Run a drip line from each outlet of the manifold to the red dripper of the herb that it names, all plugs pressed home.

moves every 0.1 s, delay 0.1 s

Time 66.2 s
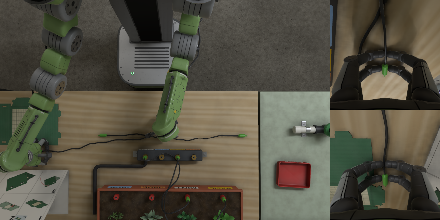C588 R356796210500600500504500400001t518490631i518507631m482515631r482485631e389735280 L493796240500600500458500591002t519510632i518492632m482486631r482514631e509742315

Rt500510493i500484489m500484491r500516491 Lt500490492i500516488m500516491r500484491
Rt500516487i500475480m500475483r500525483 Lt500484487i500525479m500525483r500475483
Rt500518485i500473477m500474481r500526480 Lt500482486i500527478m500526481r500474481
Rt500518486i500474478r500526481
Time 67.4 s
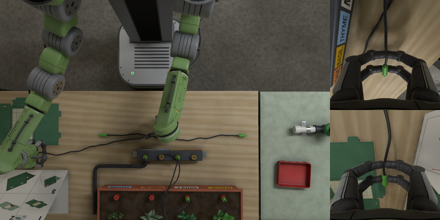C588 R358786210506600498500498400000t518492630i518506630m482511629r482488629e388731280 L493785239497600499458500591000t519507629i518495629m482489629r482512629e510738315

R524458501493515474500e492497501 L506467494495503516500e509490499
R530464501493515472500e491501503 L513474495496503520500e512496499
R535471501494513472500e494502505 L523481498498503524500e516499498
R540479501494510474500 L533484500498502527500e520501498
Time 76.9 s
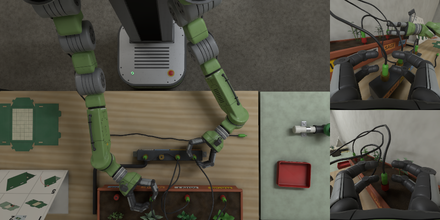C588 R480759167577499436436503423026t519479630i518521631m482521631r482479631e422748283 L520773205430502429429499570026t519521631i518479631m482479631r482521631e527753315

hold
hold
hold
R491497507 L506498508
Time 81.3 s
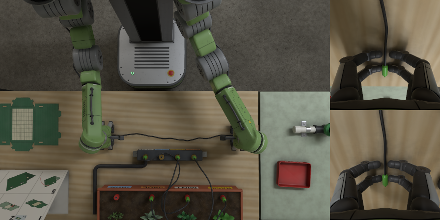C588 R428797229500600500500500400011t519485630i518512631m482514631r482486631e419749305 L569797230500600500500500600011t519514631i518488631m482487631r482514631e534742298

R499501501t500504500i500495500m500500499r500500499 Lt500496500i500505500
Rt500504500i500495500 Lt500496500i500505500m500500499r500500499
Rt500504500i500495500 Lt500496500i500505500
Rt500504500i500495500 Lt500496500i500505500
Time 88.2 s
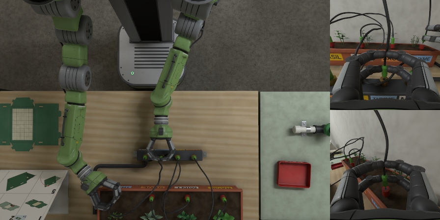C588 R445754167571497430430504429000t519492630i518506630m482511628r482488629e409743287 L488768205500496400400500500000t519509630i518495630m482488629r482511629e515752338

R501504501 L500504501
R500503501 L500503501
L500503501
hold
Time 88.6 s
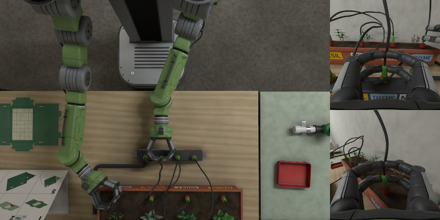C588 R445756167571496430430504429000t519492630i518506630m482511628r482488629e409744286 L488770205500496400400499500000t519509630i518495630m482488629r482511629e515753337

hold
hold
R501502501
R501507501 L501506501
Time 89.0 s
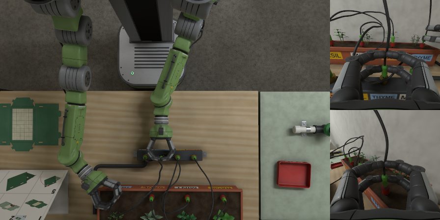C588 R445756167571496430430504429000t519492630i518506630m482511628r482488629e409744286 L488770205500496400400499500000t519509630i518495630m482488629r482511629e514753337

R500513501 L501511501
R500518501 L500514501
R500521501r500526482 L500517501
R501526501 L500521500
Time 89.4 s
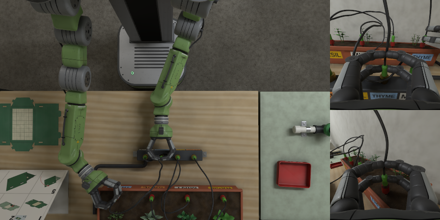C588 R445757167571495430430503429000t519492630i518506630m482510628r482487629e409744285 L488771205500494400400499500000t519509630i518495630m482488629r482511629e514754337

R501530500 L500524499
R501530499 L501523499
R501524500i500473479 Lt499483488
R501519500 L500516499
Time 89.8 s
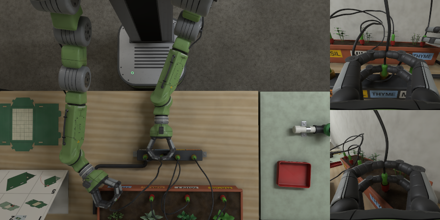C588 R445759167571495430430502429000t519492630i518506630m482511629r482488629e409744284 L488772205500494400400499500000t519509630i518495630m482488629r482511629e514755336

R501513500 L500511499
R501507500m500476483 L500507500
R501502500i500473478 L500503500
R501502501 L500503500
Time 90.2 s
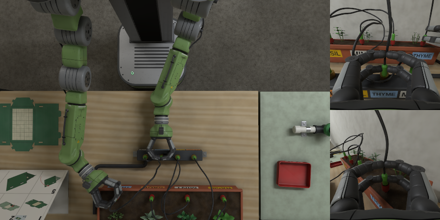C588 R445759167571497430430504429000t519492630i518506631m482511629r482488629e409744285 L488772205500495400400499500000t518509630i518494630m482488629r482511629e514754336

R501502501
hold
hold
hold
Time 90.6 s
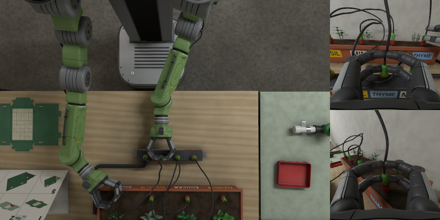C588 R445759167571497430430504429000t519492630i518506631m482511629r482488629e409745286 L488772205500496400400499500000t518509630i518494630m482488629r482511629e514754337

hold
hold
hold
hold
R500500500 L500500500
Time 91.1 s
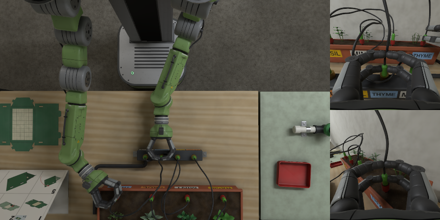C588 R445759167571497430430504429000t519492630i518506631m482511629r482488629e409744286 L488772205500496400400499500000t518509630i518494630m482488629r482511629e514754337

hold
hold
hold
L500500501500500500500
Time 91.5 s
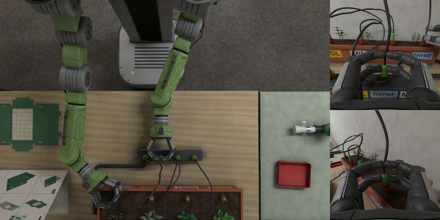C588 R445758167571497430430504429000t519492630i518506631m482510629r482488629e409744286 L488772205500496400400499500000t518509630i518494630m482488629r482511629e514754337

hold
R500499501
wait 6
Rt500512491i500479484m500481488r500521487 Lt500487491i500520485m500520487r500481488
Rt500500497i500496494m500495496r500507496 Lt500499497i500503495m500506496r500495496
Rt500489500i500511499m500508501r500494500 Lt500510500i500488500m500493501r500507501
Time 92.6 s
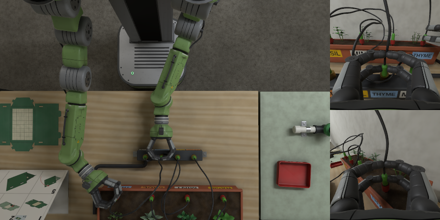C588 R445758167571497430430504429000t519492630i518506631m482511629r482488629e409745286 L488772205500496400400499500000t518509630i518494630m482488629r482511629e515754337

Rt500487501i500515500m500511502r500491501 Lt500512501i500484501m500491502r500510502
Rt500487502i500517501m500511502r500490501 Lt500513502i500483501m500490502r500511502
Rt500494501i500509501m500507501r500493501 Lt500506501i500491501r500509502
Rt500499500i500503500m500502500r500498500 L500498501t500501500i500497500m500498500r500506501
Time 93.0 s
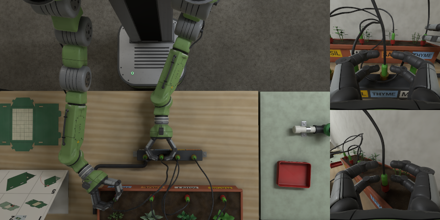C588 R445758167571497430430504429026t519478631i518521630m482521631r482479630e409745286 L488772205500496400400500500026t518521631i518479630m482479631r482520630e515754337

Rr500501500 Li500501500r500504501
Rm500499500
Lr500501500
hold
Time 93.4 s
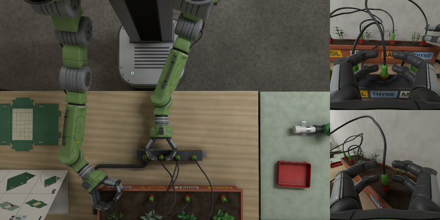C588 R445758167571497430430504429027t519478630i518522630m482522631r482479630e409745286 L488772205500496400400500500026t518521631i518479630m482478631r482524631e515754337

Lr500499500
Lr500499500
Lr500498500
hold
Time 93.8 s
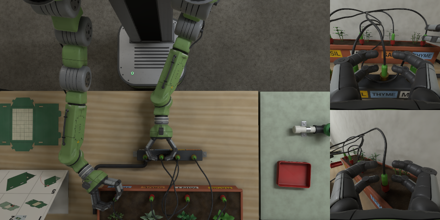C588 R445758167571497430430504429027t519479630i518522630m482521631r482479630e409745286 L488772205500496400400500500026t518521631i518479630m482478631r482523631e515754337

Lr500498500
hold
hold
hold
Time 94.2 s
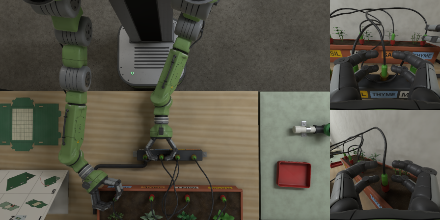C588 R445758167571497430430504429027t519479630i518522630m482521631r482479630e409745286 L488772205500496400400500500026t518521631i518479630m482478631r482521631e515754337

hold
hold
R494500507501500501500 L500501505
R488499514503500503500 L500502509
R482496521507499508500 L500500512
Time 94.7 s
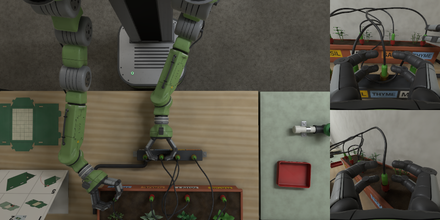C588 R444759167571497430430504429027t519479630i518522630m482521631r482479630e409745287 L488772206500496400400499500026t518521631i518479630m482478631r482521631e515754338

R479493524511499512500 L501496513
R478493524515499516500 L501494512
R478493523518499520500 L501495511
R479493521520499521500 L500495509
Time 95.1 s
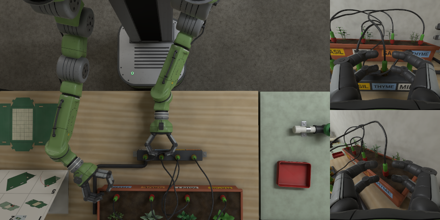C588 R434757178570524432430503429027t519479630i518522630m482521631r482479630e407741296 L488771211500496400400500500026t518521631i518479630m482478631r482521631e517752343

R481494519520499521500 L500495507
R483495518520499521500 L500495506
R484495517519499521500 L500495505
R487496515517499519500 L501496505
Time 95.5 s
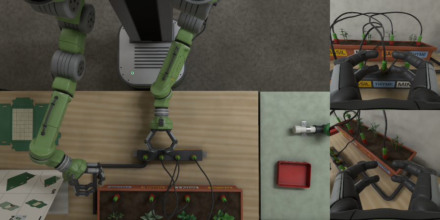C588 R427756185560556443430502429027t519479630i518522630m482521631r482479630e406734295 L488769213500496400400500500026t518521631i518479630m482478631r482521631e518751344

R489496512514500516500 L501496504
R492496509511500512500 L500497503
R495498507508500508500 L500498502
R497499504505500505500
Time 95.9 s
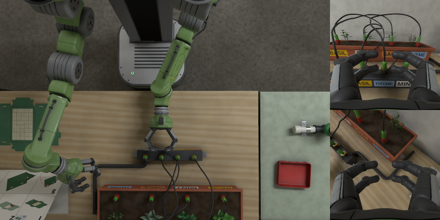C588 R421756190544579456429500429027t519479630i518522630m482521631r482479630e407726291 L488768215500496400400500500026t518521631i518479630m482478631r482521631e518750346

hold
hold
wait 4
L501500502
hold
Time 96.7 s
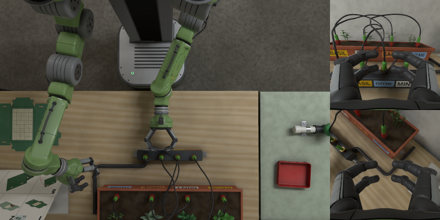C588 R420756191540582460429500429027t519479630i518522630m482521631r482479630e408724290 L488768215500496400400500500026t518521631i518479630m482478631r482521631e518750346

hold
hold
B496500500
B484500500
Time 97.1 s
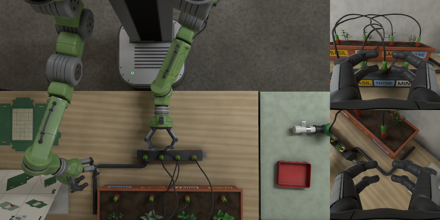C588 R420756191541582460429500429027t519479630i518522630m482521631r482479630e408724290 L488768215500496400400500500026t518521631i518479630m482478631r482521631e518750346

B467500500
B454500500
B449500500
L500497505 B452500500
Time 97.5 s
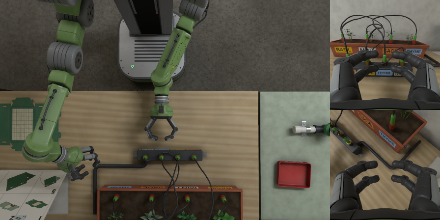C588 R420755209541582460430500429027t519479630i518522630m482521631r482479630e408724308 L488768233500496400400500500026t518521631i518479630m482478631r482521631e519750364

B463500500
R501504494 B481500500
hold
hold
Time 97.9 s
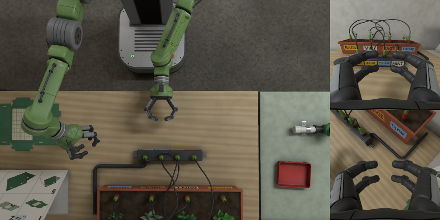C588 R420754221541582459429500429027t519479630i518522630m482521631r482479630e407724318 L488767245500495400400500500026t518521631i518479630m482478631r482521631e518750374

hold
hold
hold
hold
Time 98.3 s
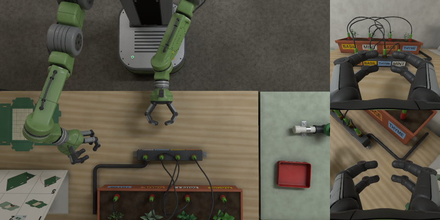C588 R420756218541582460430500429027t519479630i518522630m482521631r482479630e408724317 L488768242500496400400500500026t518521631i518479630m482478631r482521631e518750373

hold
hold
hold
hold
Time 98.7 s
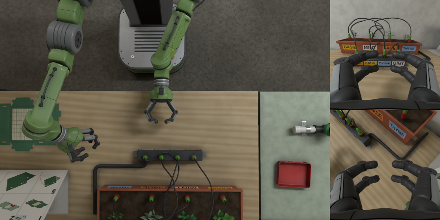C588 R420756218541582460429500429027t519479630i518522630m482521631r482479630e407724317 L488768242500496400400500500026t518521631i518479630m482478631r482521631e518750373

hold
hold
hold
hold
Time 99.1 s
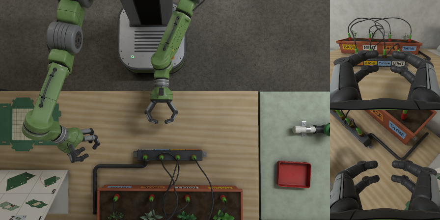C588 R420756219541582460430500429027t519479630i518522630m482521631r482479630e407724317 L488768242500496400400500500026t518521631i518479630m482478631r482521631e518750373

hold
hold
hold
hold
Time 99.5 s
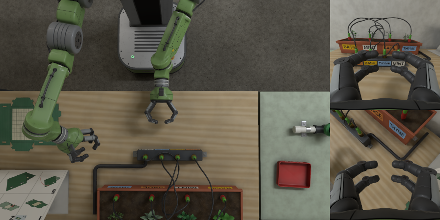C588 R420756218541582460430500429027t519479630i518522630m482521631r482479630e407724317 L488768242500496400400500500026t518521631i518479630m482478631r482521631e518750373

hold
hold
hold
hold
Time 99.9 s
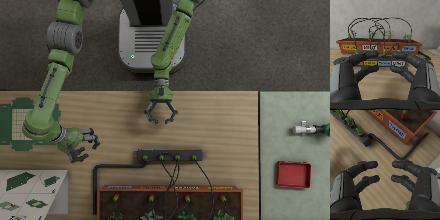C588 R420756218541582460430500429027t519479630i518522630m482521631r482479630e407724317 L488768242500496400400500500026t518521631i518479630m482478631r482521631e518750373

done
